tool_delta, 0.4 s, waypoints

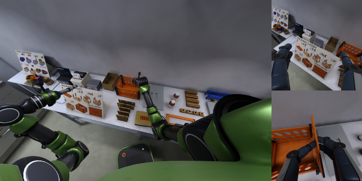R 53 685 596, 33 74 58, 93 -14 -34, 0, tips 0 -7 144, 12 7 146, -12 7 146. L -442 433 321, -20 54 82, 97 0 24, 126, tips 0 75 145, 12 -74 147, -12 -74 147. Base. Camera 899, 0 81 58, 100 0 0

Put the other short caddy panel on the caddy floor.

R456491549500500500500t500529481i500472482m500472482 L500500500 B500500500
